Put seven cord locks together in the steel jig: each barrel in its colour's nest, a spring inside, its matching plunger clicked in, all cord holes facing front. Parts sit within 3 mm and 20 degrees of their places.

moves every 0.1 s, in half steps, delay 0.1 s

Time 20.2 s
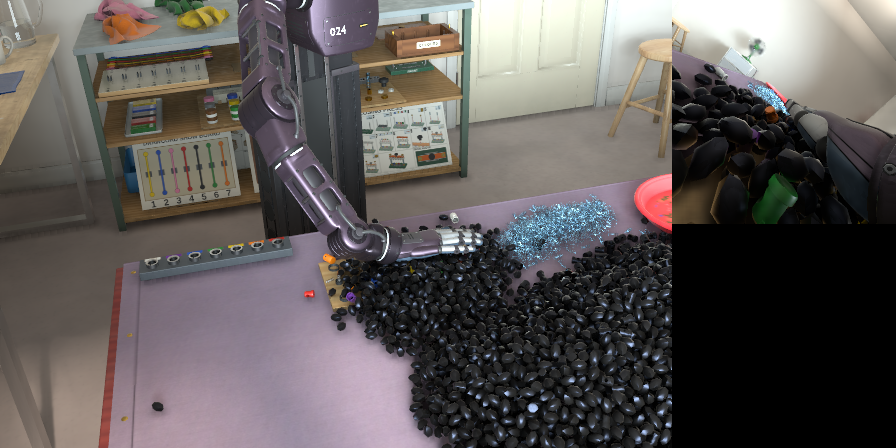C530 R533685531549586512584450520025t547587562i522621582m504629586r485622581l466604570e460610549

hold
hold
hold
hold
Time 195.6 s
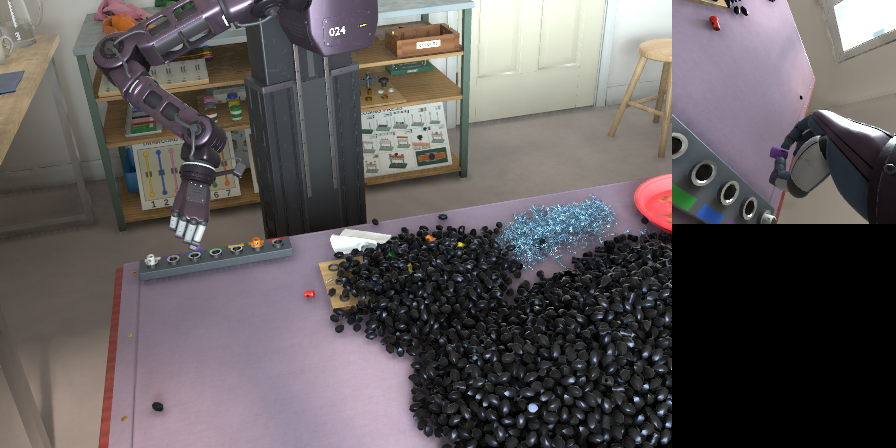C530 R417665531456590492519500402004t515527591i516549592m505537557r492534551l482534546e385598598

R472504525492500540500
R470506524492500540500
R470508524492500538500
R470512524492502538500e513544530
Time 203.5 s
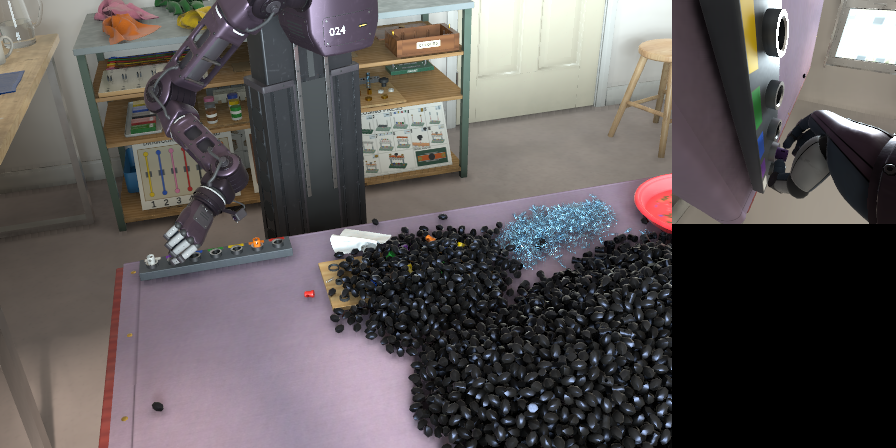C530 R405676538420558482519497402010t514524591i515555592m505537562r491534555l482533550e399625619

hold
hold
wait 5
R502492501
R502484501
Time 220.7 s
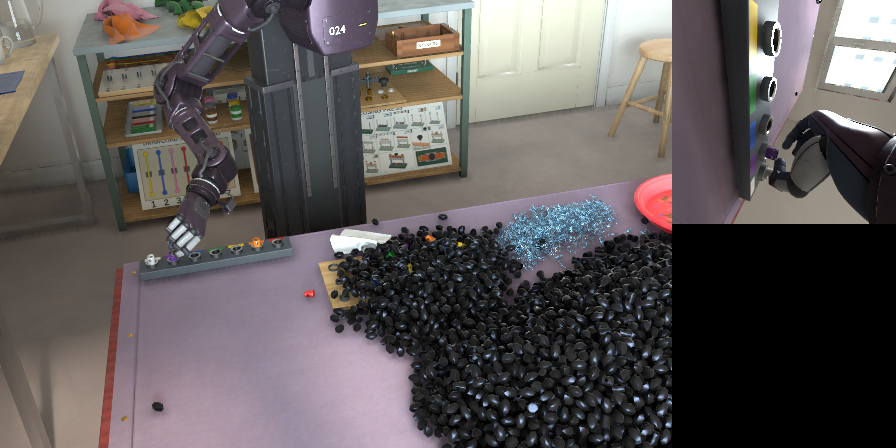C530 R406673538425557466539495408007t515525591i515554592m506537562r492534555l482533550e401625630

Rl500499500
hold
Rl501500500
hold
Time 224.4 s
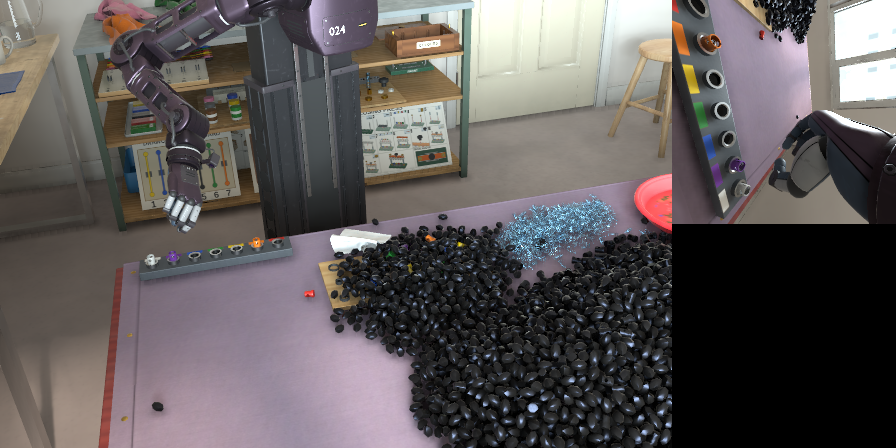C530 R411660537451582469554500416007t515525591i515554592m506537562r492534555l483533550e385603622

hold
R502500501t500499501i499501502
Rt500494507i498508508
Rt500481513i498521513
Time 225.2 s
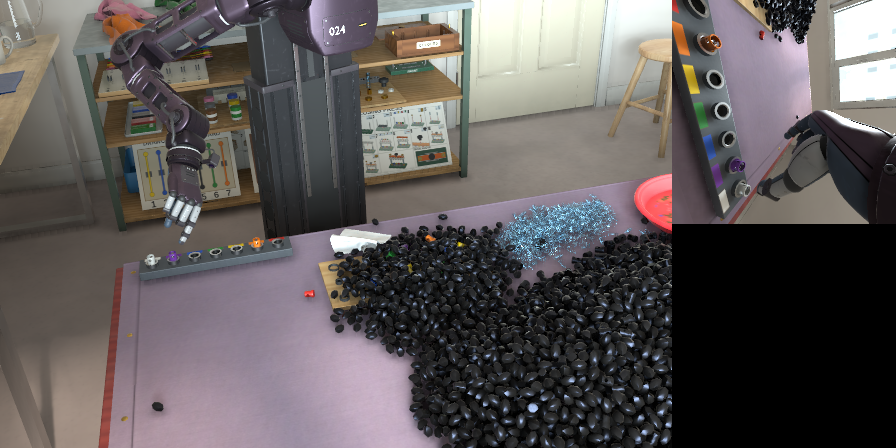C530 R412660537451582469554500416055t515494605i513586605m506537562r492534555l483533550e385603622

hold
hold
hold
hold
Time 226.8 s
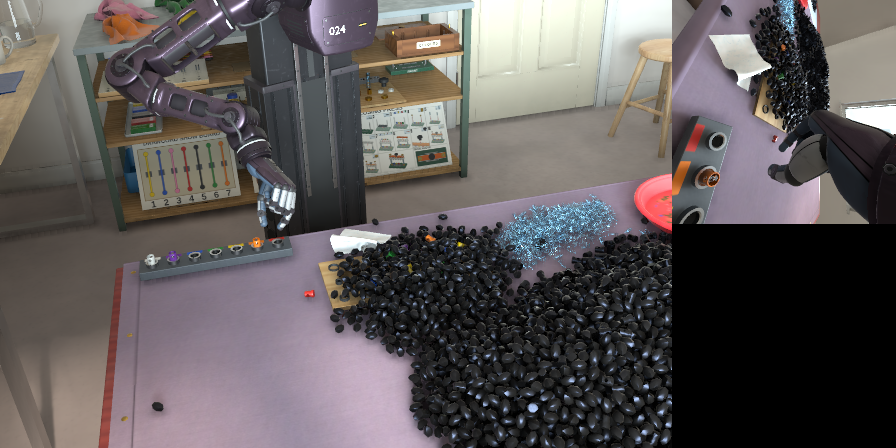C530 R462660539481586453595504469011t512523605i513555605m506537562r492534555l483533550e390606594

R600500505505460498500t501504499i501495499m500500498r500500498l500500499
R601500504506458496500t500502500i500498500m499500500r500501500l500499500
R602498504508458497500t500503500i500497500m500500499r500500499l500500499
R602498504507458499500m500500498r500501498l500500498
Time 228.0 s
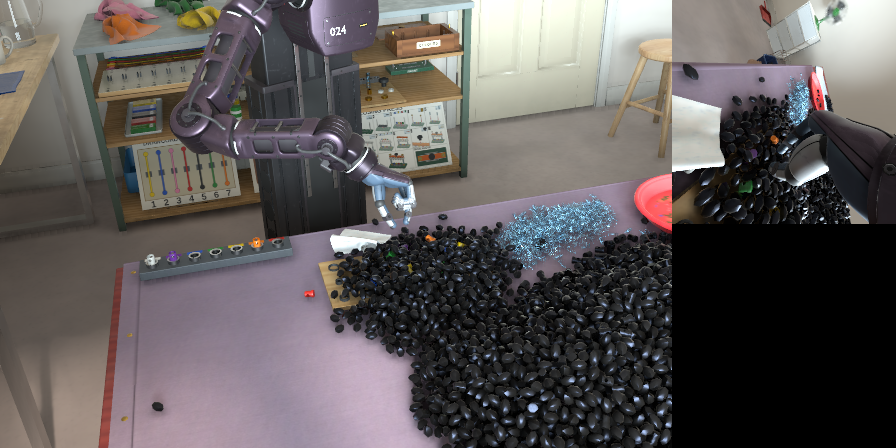C530 R516666541519591462589500545007t513525604i513552605m505537562r492534556l482533550e426622566

R501524503
hold
hold
hold
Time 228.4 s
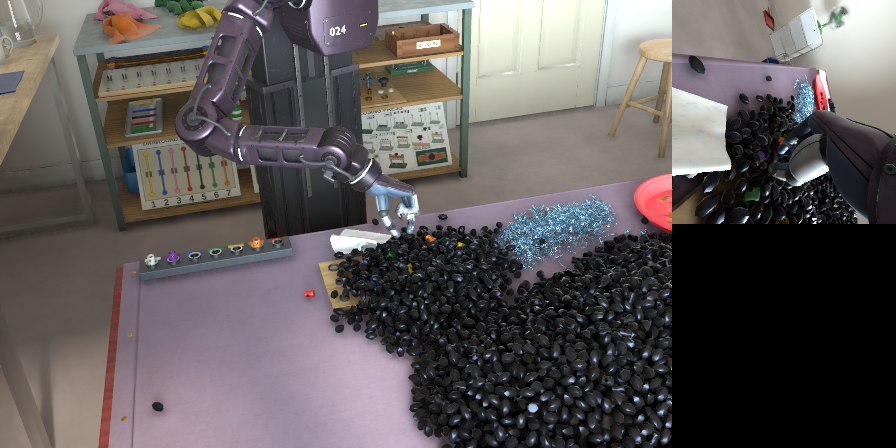C530 R516670541519591462589500546007t513525604i513552605m505537562r492534556l482533550e426623566

hold
hold
hold
hold
hold
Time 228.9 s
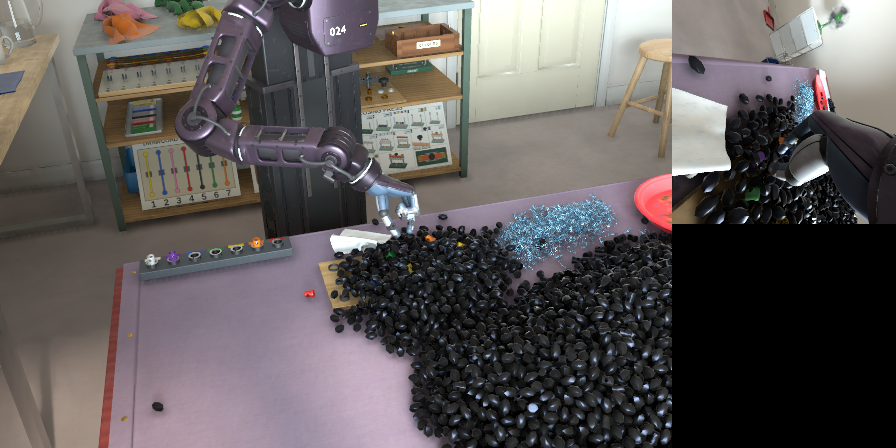C530 R516670541519591462589500546007t513525604i513552605m505537562r492534556l482533550e426623566

hold
hold
hold
hold
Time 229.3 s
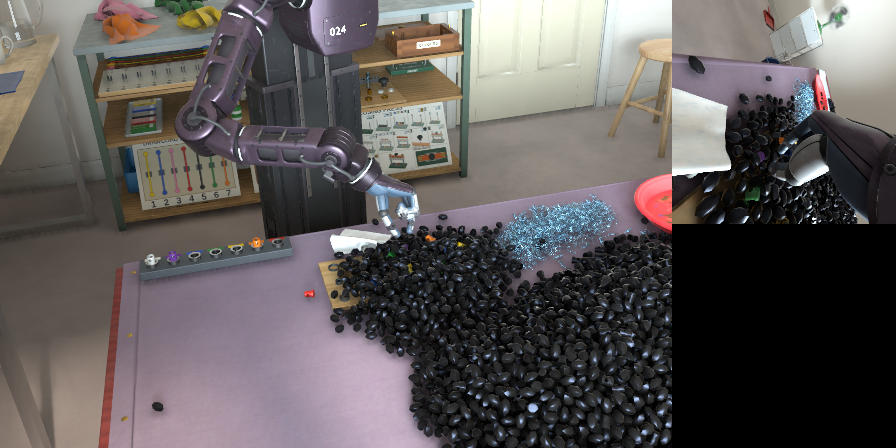C530 R516670541519591462589500546007t513525604i513552605m505537562r492534556l482533550e426623566

hold
hold
hold
hold
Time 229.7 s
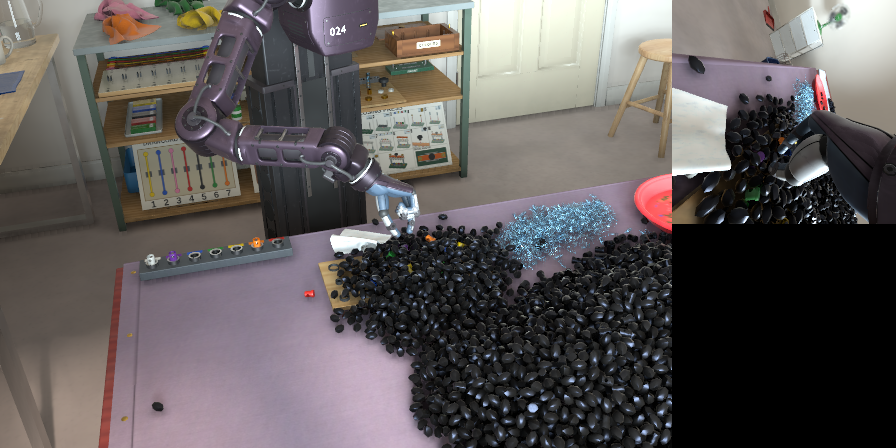C530 R516670541519591462589500546007t513525604i513552605m505537562r492534556l482533550e426623566

hold
hold
hold
hold
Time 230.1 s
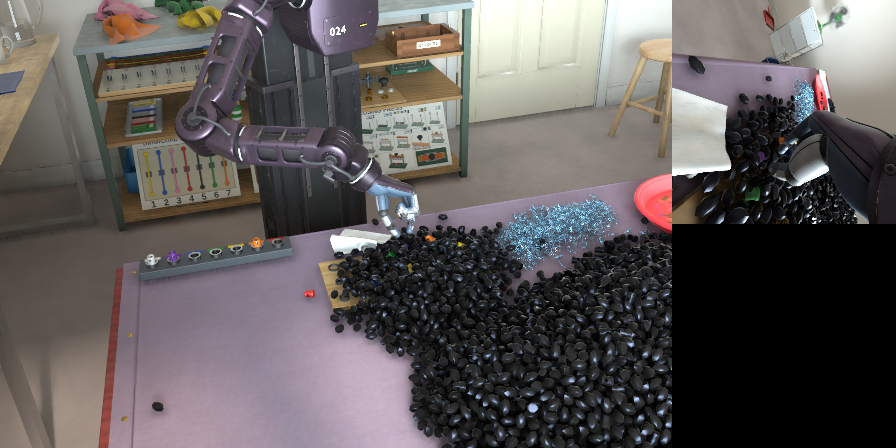C530 R516670541519591462589500546007t513525604i513552605m505537562r492534556l482533550e426623566

hold
hold
hold
hold
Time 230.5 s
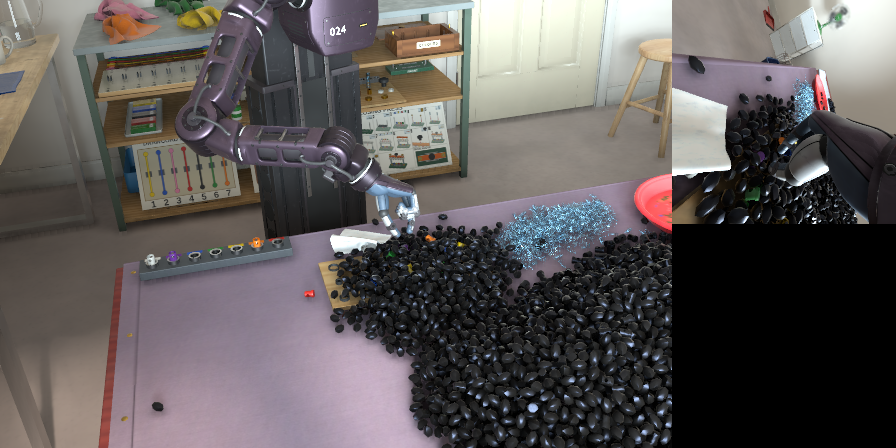C530 R516670541519591462589500546007t513525604i513552605m505537562r492534556l482533550e426623566

hold
hold
hold
hold
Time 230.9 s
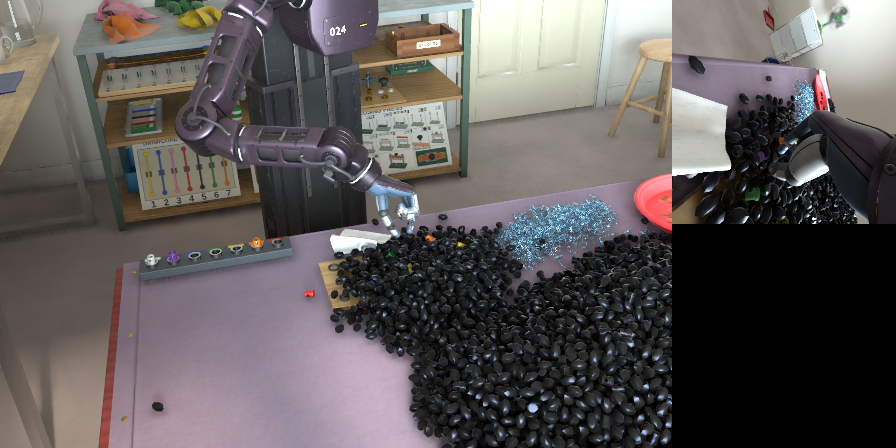C530 R516670541519591462589500546007t513525604i513552605m505537562r492534556l482533550e426623566

hold
hold
R507508505499500497500
R514514508497502497500
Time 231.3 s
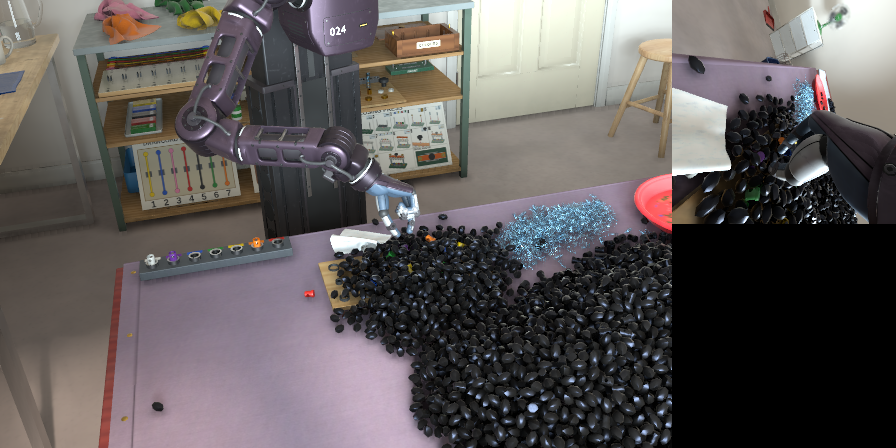C530 R516670541519591462589500546007t513525604i513552605m505537562r492534556l482533550e426624567

R519518512496504498500
R517518512496504498500
R512518507
R504516502
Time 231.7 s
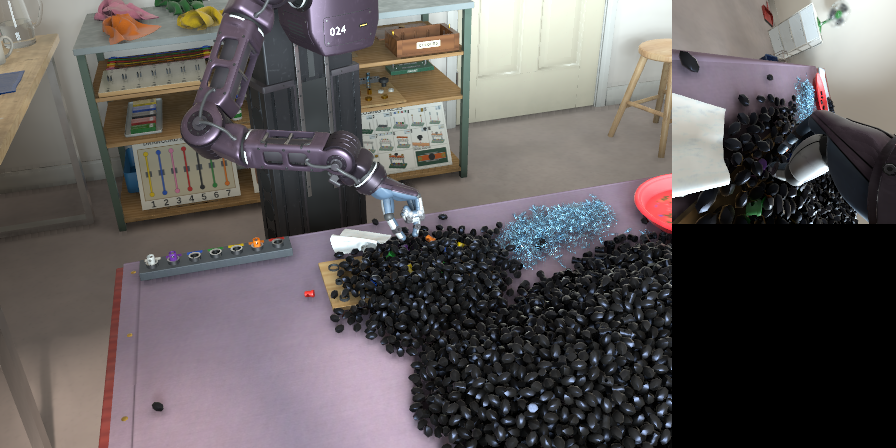C530 R519673543520589460590500544007t513525604i513552605m505537562r492534556l482533550e429627569

R498510499
R492504499
R490502498
R490502498
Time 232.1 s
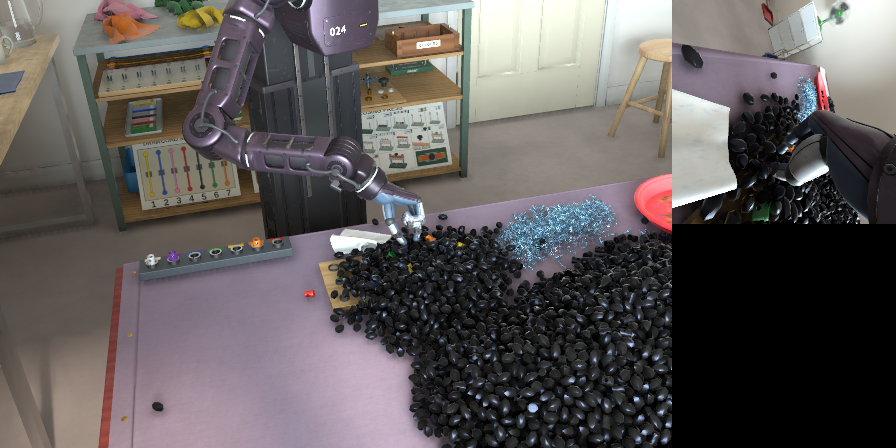C530 R518675543520589460590500544007t513525604i513552605m505537562r492534556l482533550e428627569

R490502498
R490502498
hold
hold
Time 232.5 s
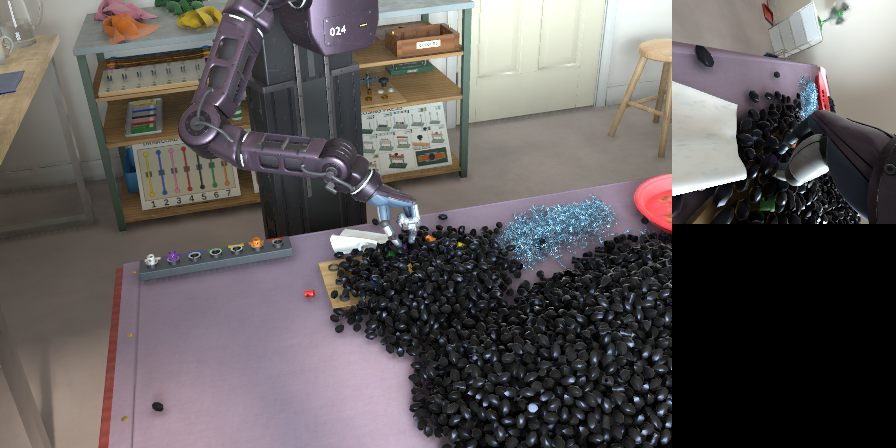C530 R516676542520589460590499544007t513525604i513552605m505537562r492534556l482533550e426626569

hold
R500502500
R500504500
R500506500500498500500
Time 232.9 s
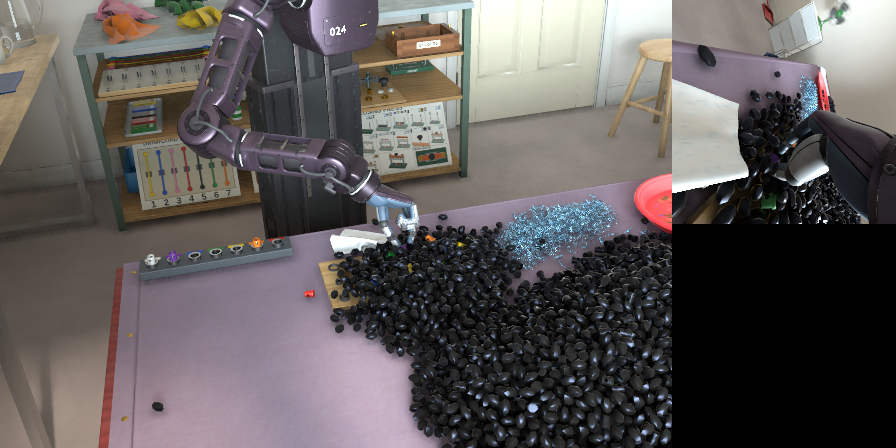C530 R516676542520589460590499544007t513525604i513552605m505537562r492534556l482533550e426626569

R500506500
R500506500499498502500
R500506500497498501500
hold
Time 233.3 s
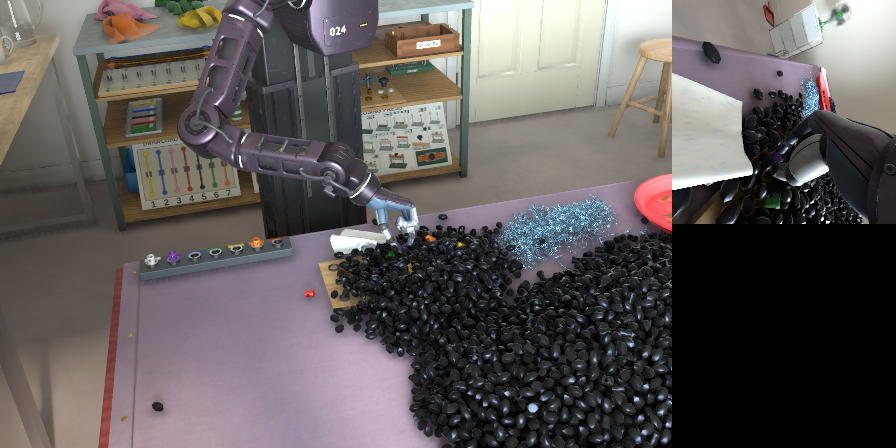C530 R516677542520589460589500545007t513526604i513552605m505537562r492534556l482533550e426626569

R502502501500498500500i500501500
hold
hold
Rt500500501i499501501
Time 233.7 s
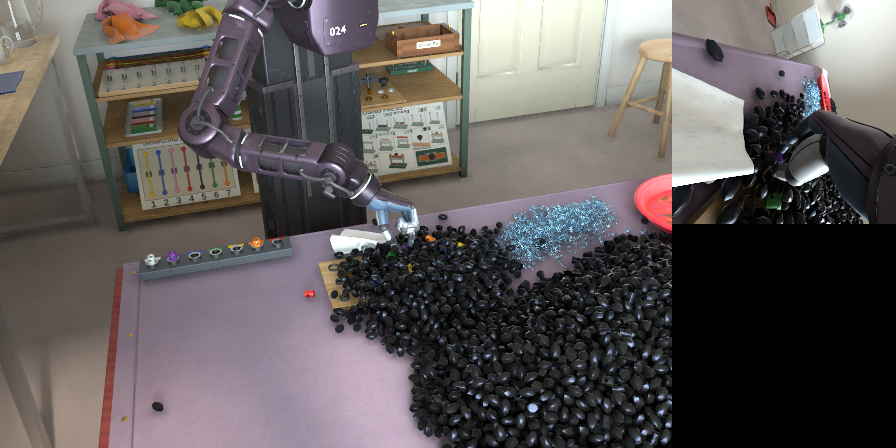C530 R516677542521589460589500546007t512526604i513553605m505537562r492534556l482533550e427626569

hold
hold
hold
R499502502
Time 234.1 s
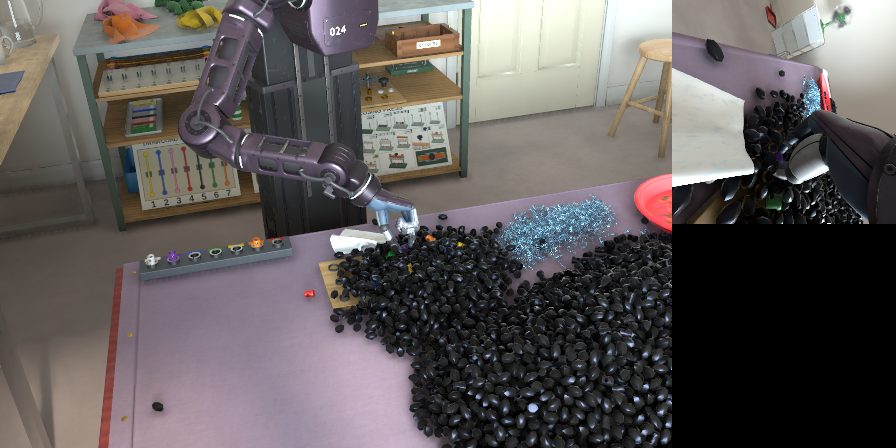C530 R516677542521589460589500546007t512526605i513554606m505537562r492534556l482533550e427626569

Rt501499500
hold
Ri500499499
hold
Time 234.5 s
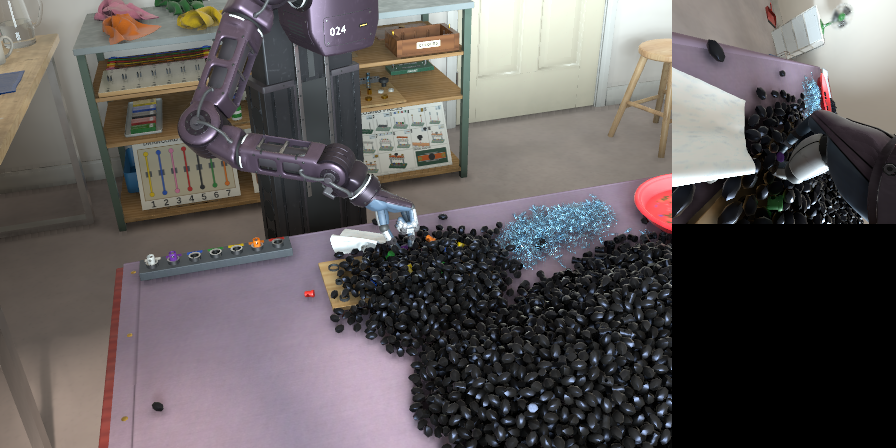C530 R516678542521589460589500546007t513526605i513554606m505537562r492534556l482533550e426626569

R502500501t500499499
hold
R504498502t500505500i500496501
Rt500504500
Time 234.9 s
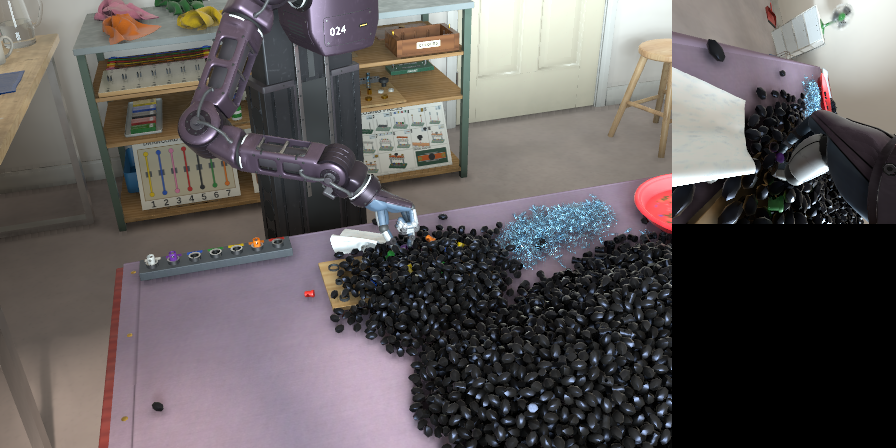C530 R516678542521589460589500546006t513526604i513552605m505537562r492534556l482533550e426626569

Ri501495500
Rt500503499i501495498
Ri501495498m500500499r500500499l500500499
Rr500500498
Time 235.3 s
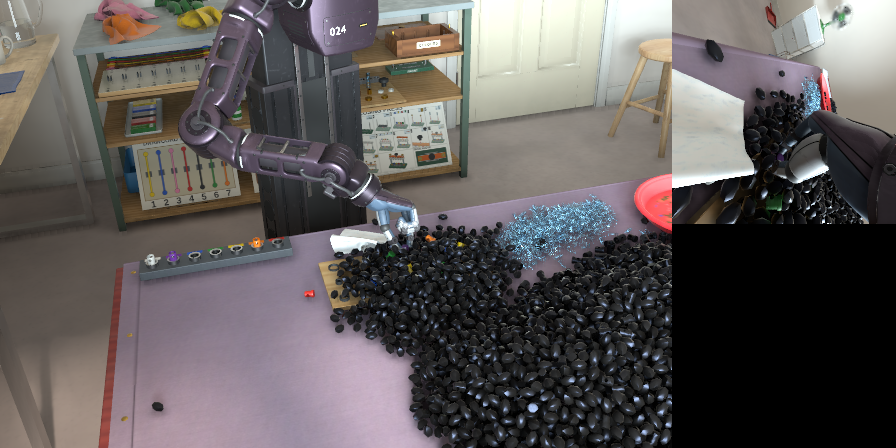C530 R516678542521589460589500546004t513527605i513550606m505537562r492534556l482533550e427626569

Rm500500498l500500498
hold
hold
R502496501
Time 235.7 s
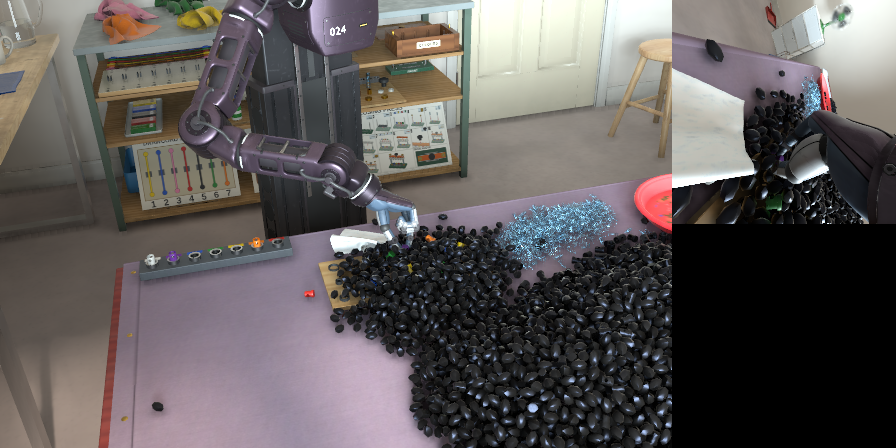C530 R516678542521589460589500546002t513528604i514549605m505537560r492534554l482533548e427626569

R501494503
R501490503
R499486502
R499480502
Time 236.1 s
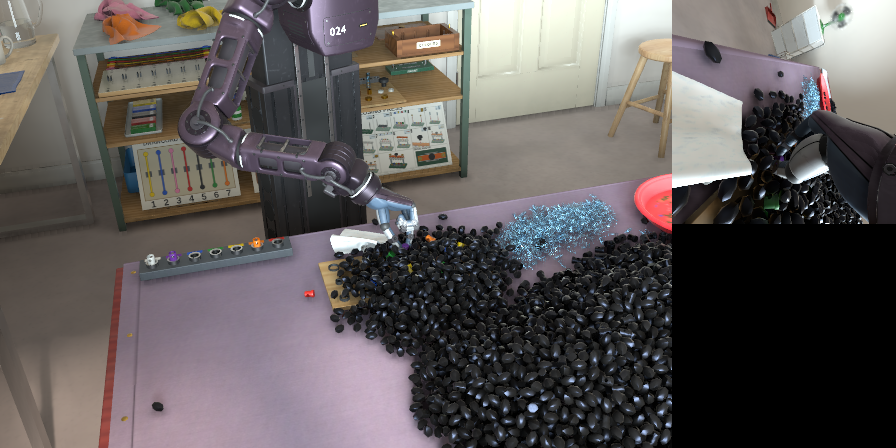C530 R516676542521589460589500546002t513528604i514548605m505537560r492534554l482533548e426625569

R498478504
R500476504
R500474504
R500482504
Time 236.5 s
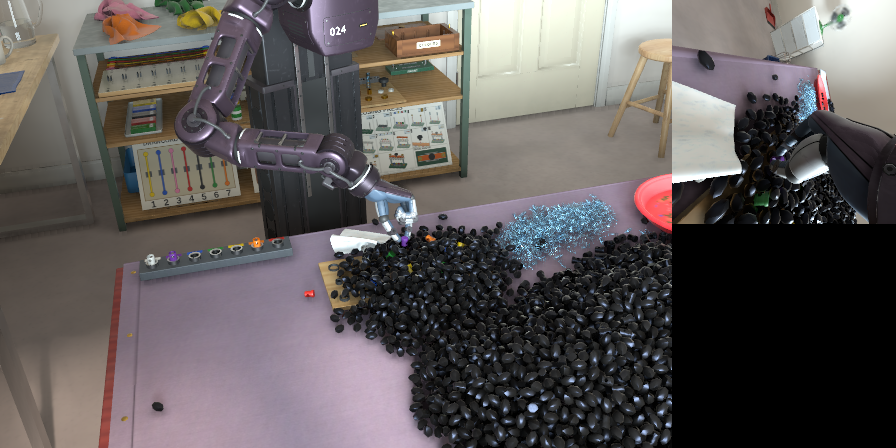C530 R516672542521589460589500546002t513528604i514548605m505537560r492534554l482533548e425624568

hold
Ri500499500
Rt500502501i500499501m500500502r500500502l500500502
Rt500502501i500498501
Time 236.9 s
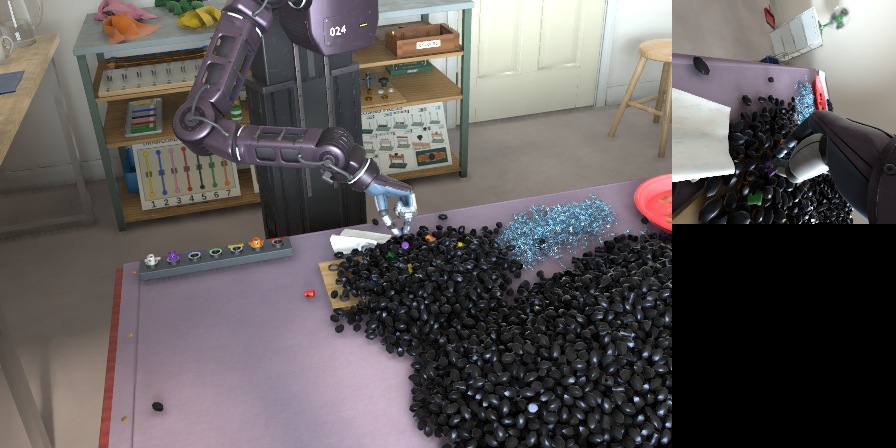C530 R516670543521589460589500546000t513530604i514546605m505537560r492534554l482533548e425624568

Rt500503501i500497501
Rt500505500i501496500
Rt500503499
Rt500504499i501496499m500500499r500500499l501500499
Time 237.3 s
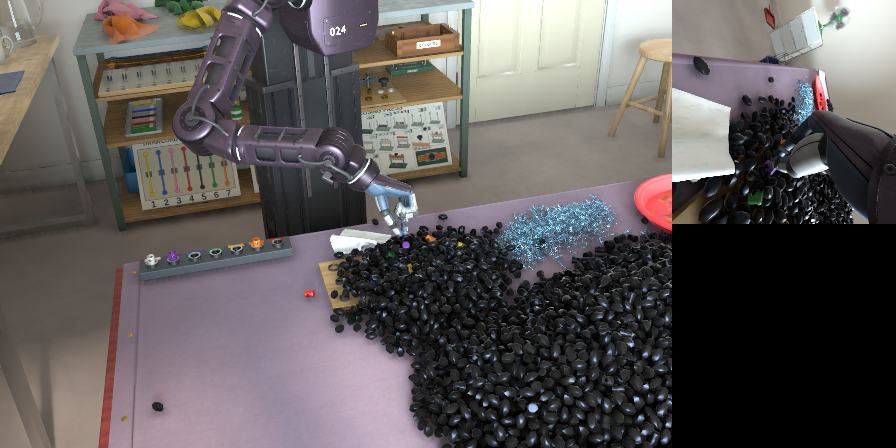C530 R516670543521589460589500546000t513533605i514544606m505537562r492534556l482533550e425624568

Ri500496499r500500498
Rm500500498l500500498
hold
hold
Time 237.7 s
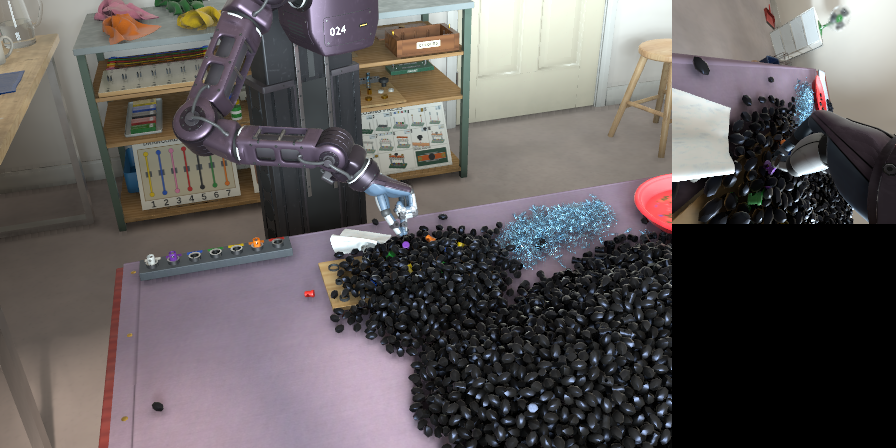C530 R516670543521589460589500546000t513534605i514543605m505537561r492534554l482533549e425624568

hold
hold
hold
hold
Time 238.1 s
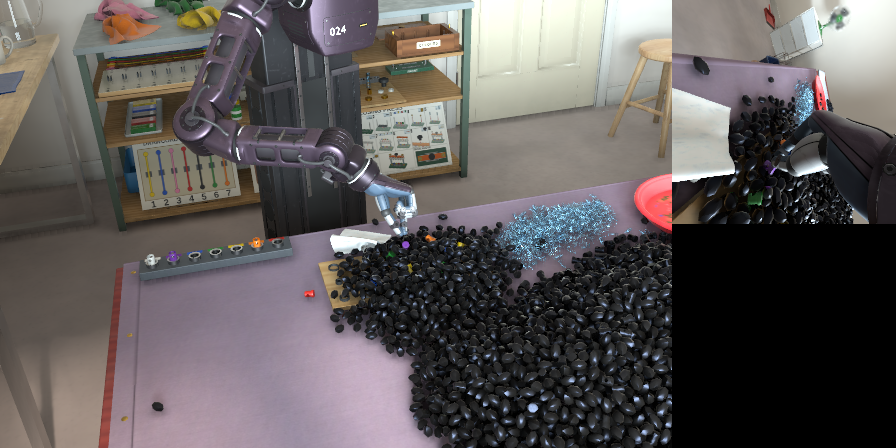C530 R516670543521589460589500546000t513534605i514543605m505537560r492534554l482533548e425624568

hold
hold
hold
hold
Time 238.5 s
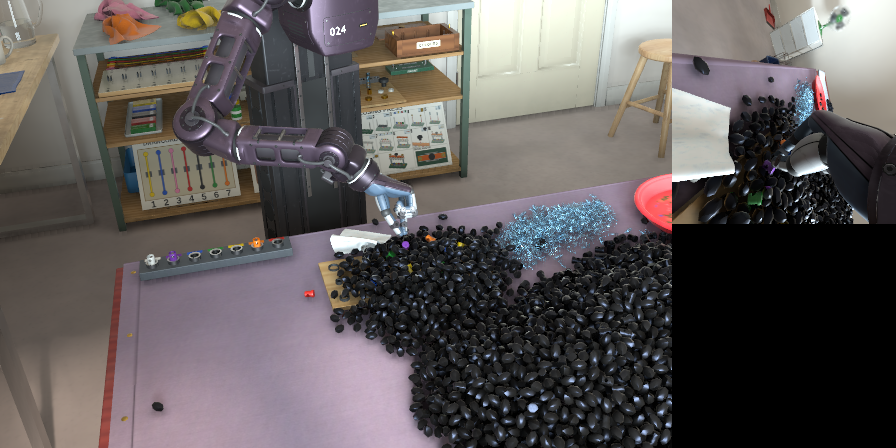C530 R516670543521589460589500546000t513534605i514543605m505537560r492534554l482533548e425624568

hold
hold
hold
hold
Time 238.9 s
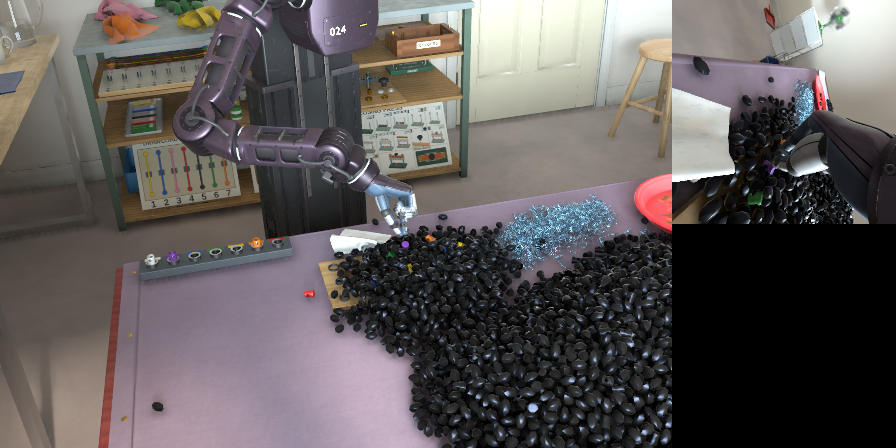C530 R516670543521589460589500546000t513534605i514543605m505537560r492534554l482533548e425624568

hold
hold
hold
hold
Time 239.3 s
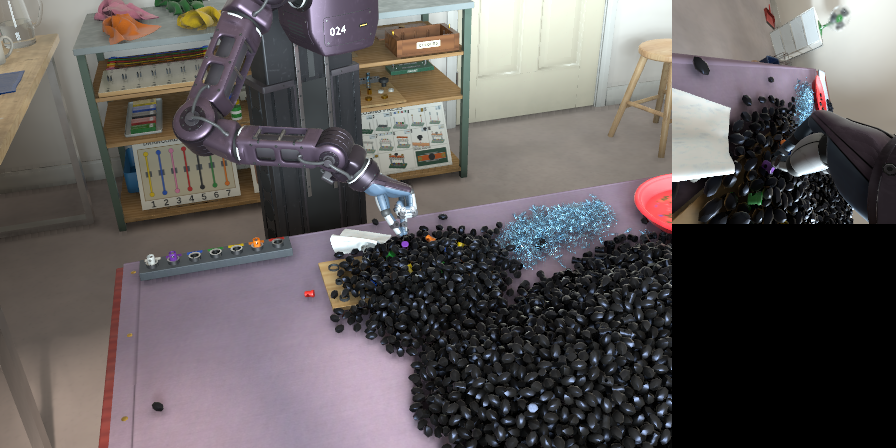C530 R516670543521589460589500546000t513534605i514543605m505537560r492534554l482533548e425624568

R502492501t500502499i500498499
R502486501502502501500t500498499i500503500m500500501r500500501l501500501
R502486496512508503500t500493499i499509500m500500502r500500502
R503494493524514506500t500492500i498514501
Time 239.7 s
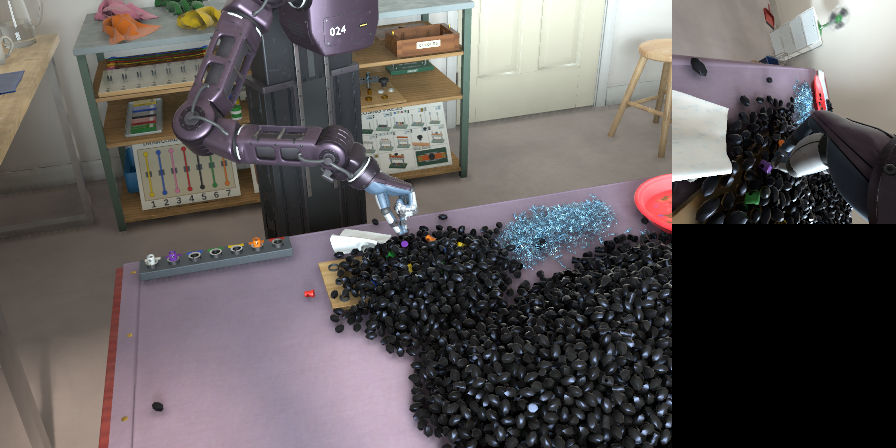C530 R516669543520590461589500545000t513532605i514543605m505537561r492534554l482533549e425623567

R504498491532518507500i499510499l500500501
R505498489532520507500
R505498489532520507500
R505498489532520507500i500501500
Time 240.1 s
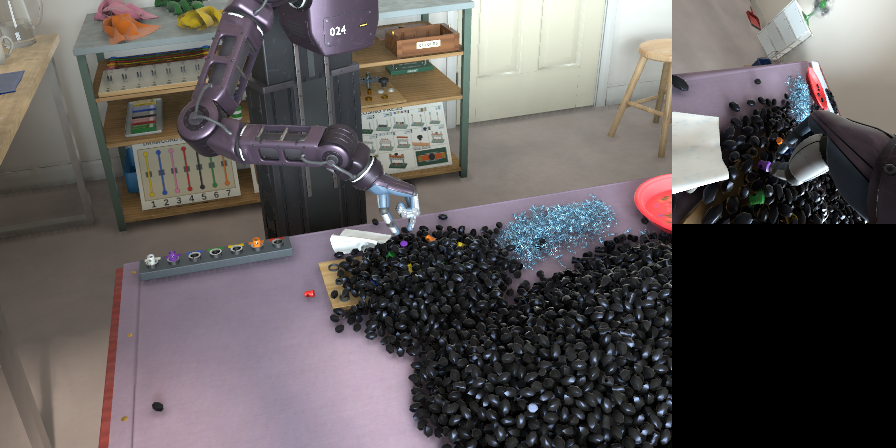C530 R516668541512597478594496533008t513525605i513554605m505537562r492534555l482533550e429623564

R504498491532520507500
R504498491532520507500
R502500490532522507500
R505500489532520507500
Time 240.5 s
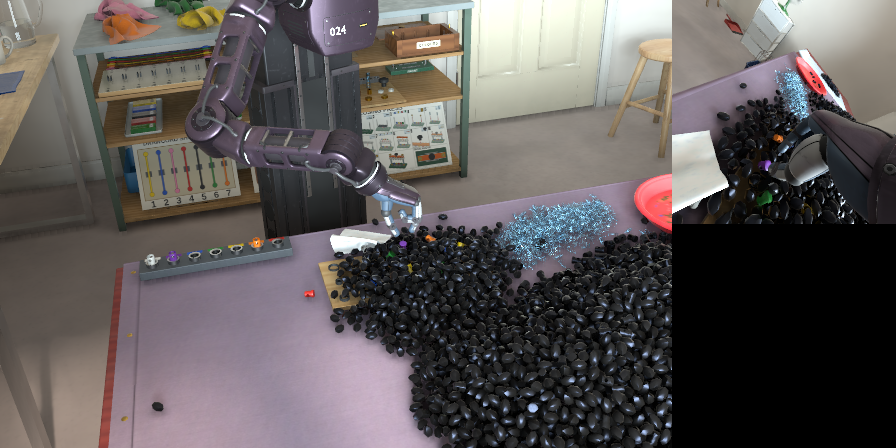C530 R516668539506600500598494518009t513524605i513554605m505537562r492534556l482533550e433623562

R503500488532520507500
R502500490532520507500
R502500490532520507500
R502500490532520507500
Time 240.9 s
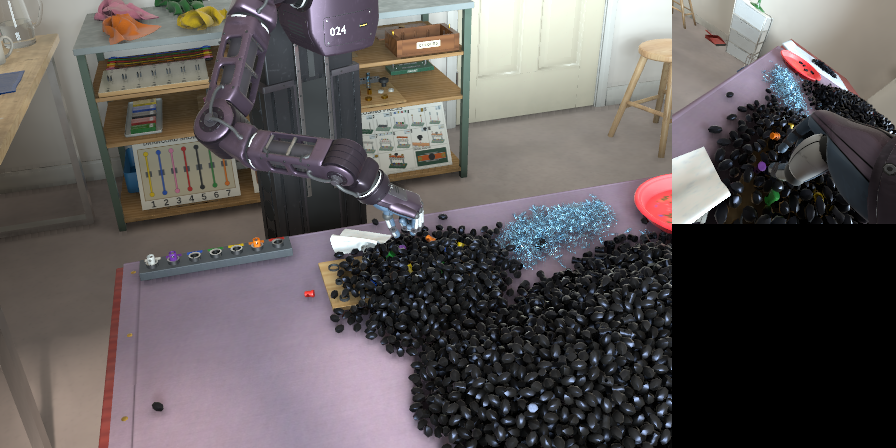C530 R517668538503598522600497502009t513524605i513554605m505537562r492534556l482533550e438623561

R503500488532520507500
R504500491528518505500
R502500494518512503500
hold
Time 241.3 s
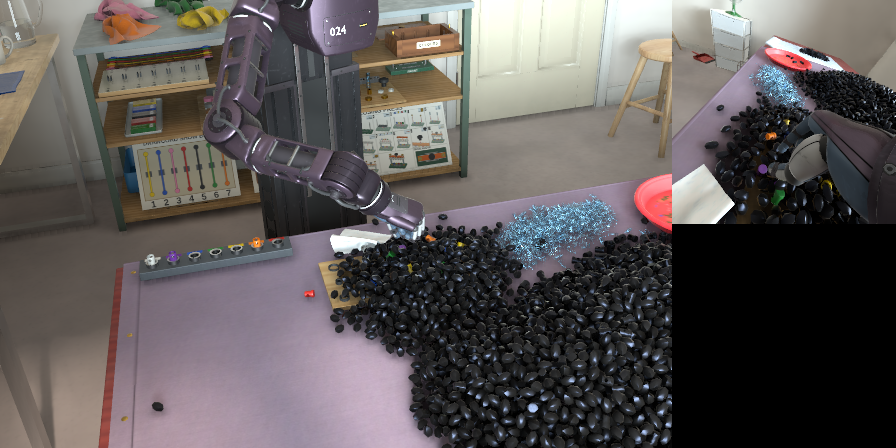C530 R517668536503591542599502489009t513524605i513554605m505537562r492534556l482533550e442623560

hold
R501500503499500502500
hold
hold
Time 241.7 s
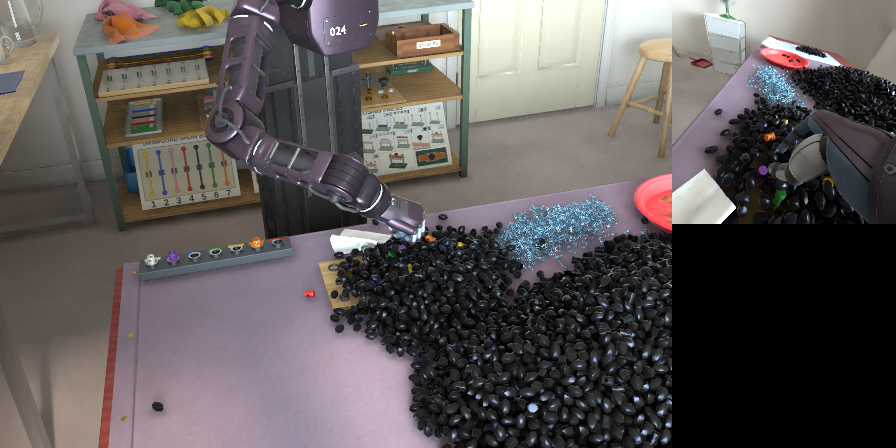C530 R517668536503590543599503488009t513524605i513554605m505537562r492534556l482533550e442623559

hold
hold
hold
hold
hold
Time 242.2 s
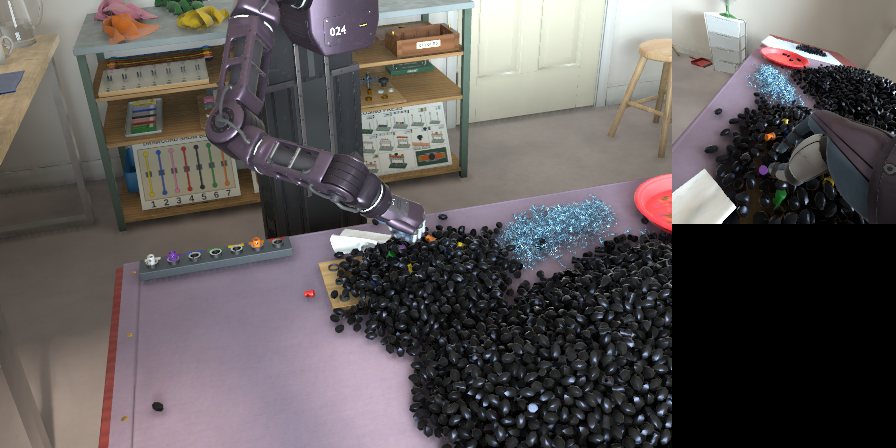C530 R517668536503590543599503488009t513524605i513554605m505537562r492534556l482533550e442623559

hold
hold
hold
hold
hold
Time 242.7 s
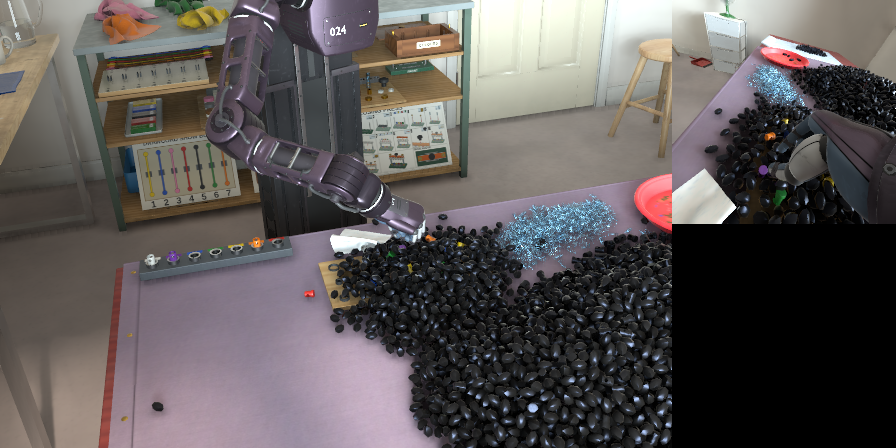C530 R517668536503590543599503488009t513524605i513554605m505537562r492534556l482533550e442623559

hold
hold
hold
hold
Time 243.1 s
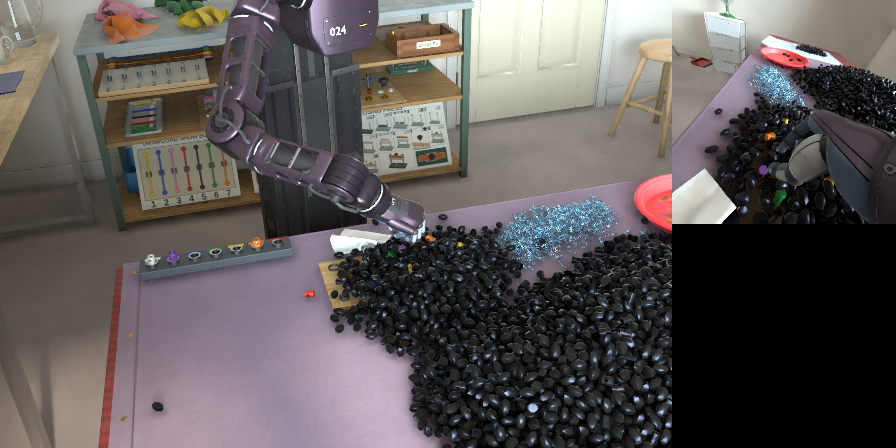C530 R517668536503590543599503488009t513524605i513554605m505537562r492534556l482533550e442623559

hold
hold
hold
hold
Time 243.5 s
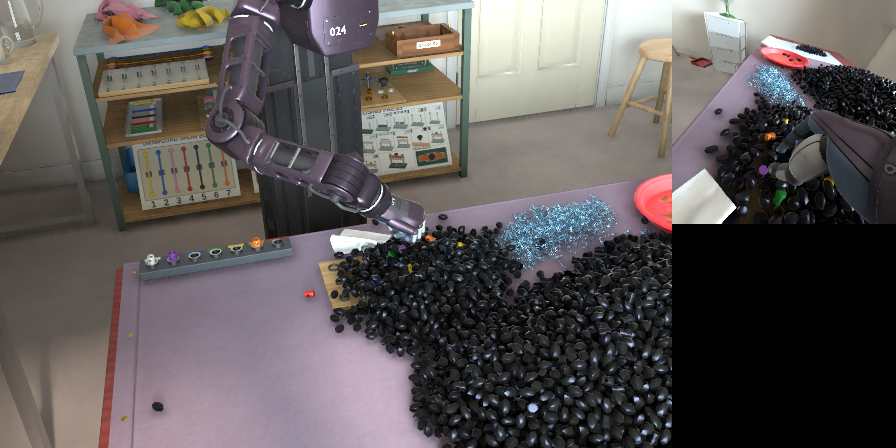C530 R517668536503590543599503488009t513524605i513554605m505537562r492534556l482533550e442623559

hold
hold
hold
hold
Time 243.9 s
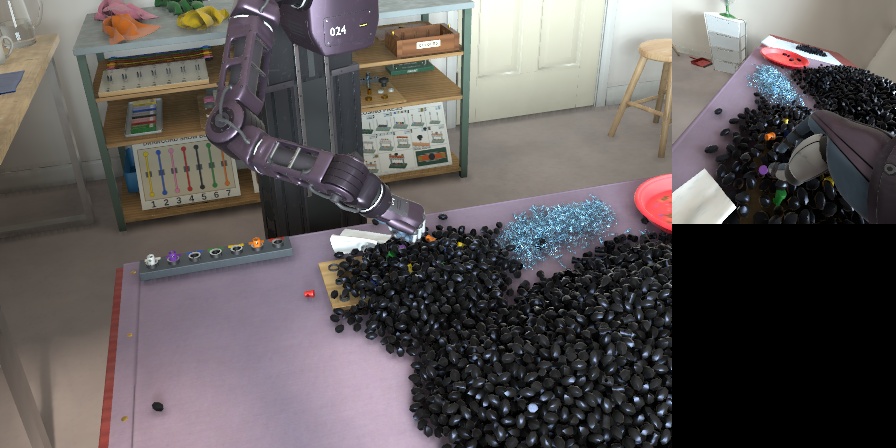C530 R517668536503590543599503488009t513524605i513554605m505537562r492534556l482533550e442623559

hold
hold
hold
hold
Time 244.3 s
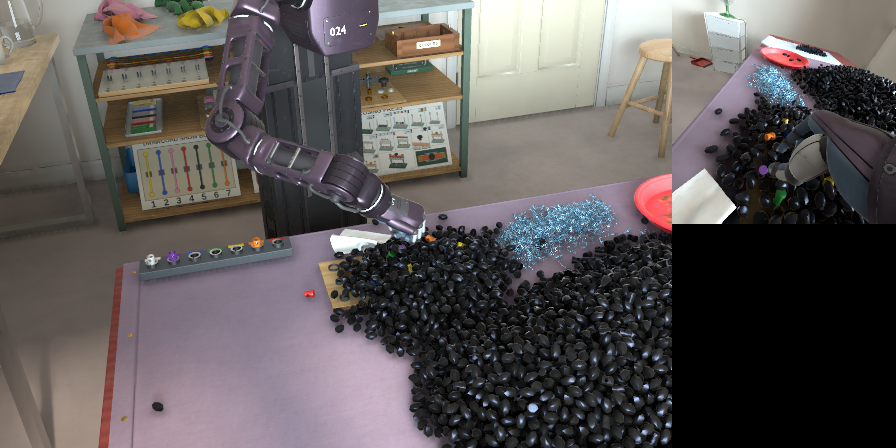C530 R517668536503590543599503488009t513524605i513554605m505537562r492534556l482533550e442623559

hold
hold
hold
hold
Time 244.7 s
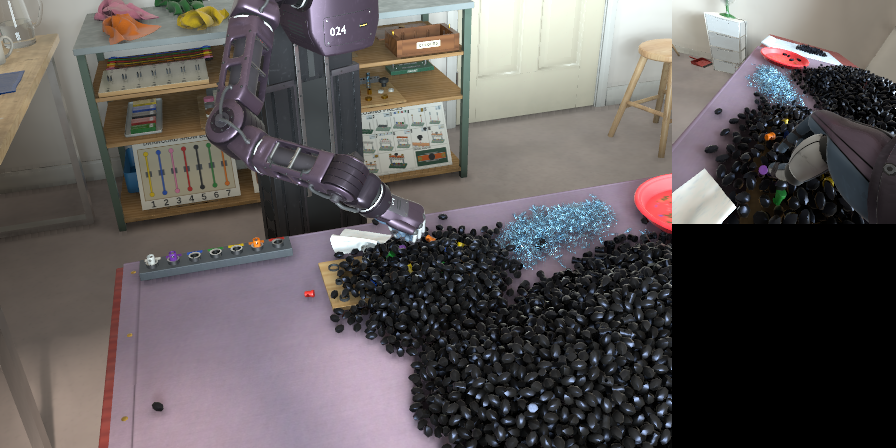C530 R517668536503590543599503488009t513524605i513554605m505537562r492534556l482533550e442623559

hold
hold
R499504506487490499500t500503499
R497510512477480497500i500499500m500500499r500500499l500500499
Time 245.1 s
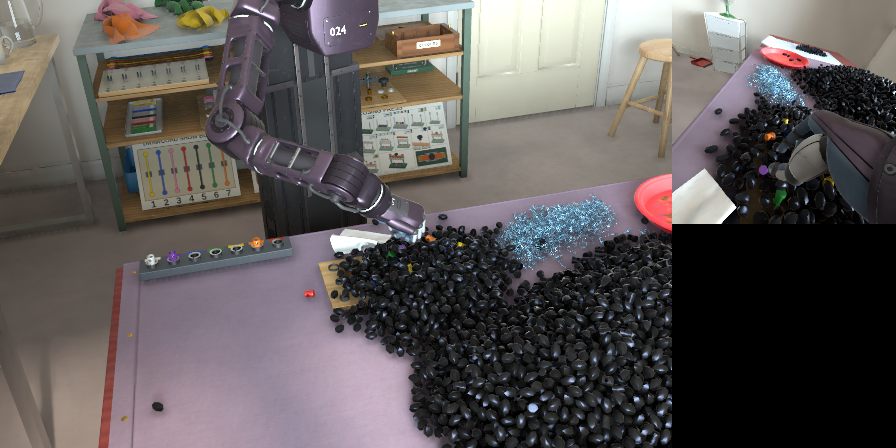C530 R517669536502591541599502490008t513525605i513554605m505537562r492534556l482533550e442623560

R497514516473474497500m499500500l500501500
R497514516470474498500m500500499
R498514514470476498500t500501500r500500499l500500499
R497514516470476498500m500500499
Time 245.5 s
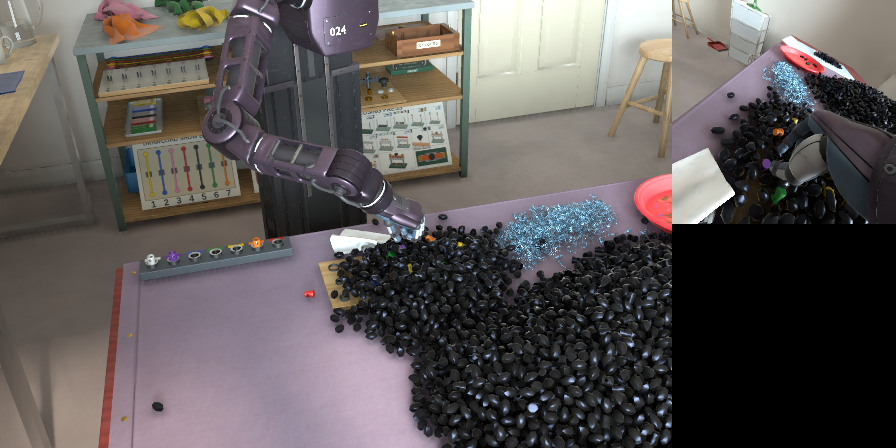C530 R516672538498598522600500508006t513527604i513553605m505537561r492534555l482533549e439623561

R496514516470474498500m500500499
R496514514475476498500
R498512510483484499500r500500499
R502510505
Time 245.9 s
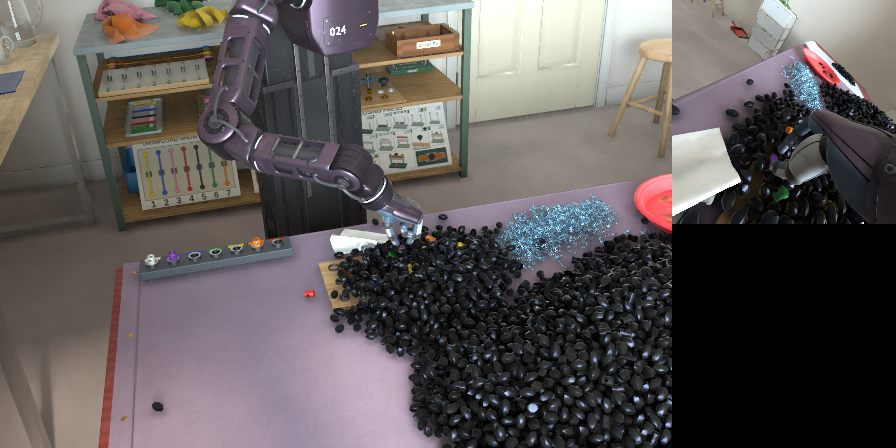C530 R516675540497600504597502523005t513528604i513553605m505537560r492534554l482533548e437624562

R501508503
R501508503t500498500i500501500m500500502r500500502l500500502
R501508503t500501500i500499500m500500501r500500501l500500501
R502510501
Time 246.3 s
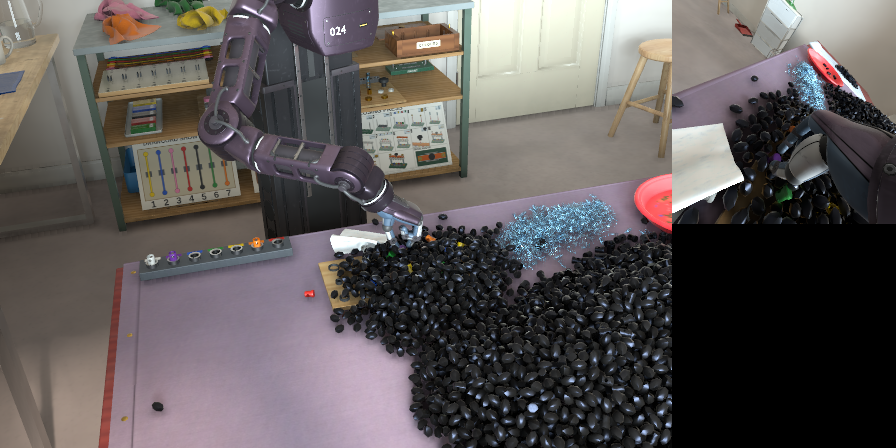C530 R516677540497600503597502523005t513527604i513553605m505537562r492534555l482533550e438625562

Rt500501500m500500499l500500499
Rr500500499
hold
Rm500500499
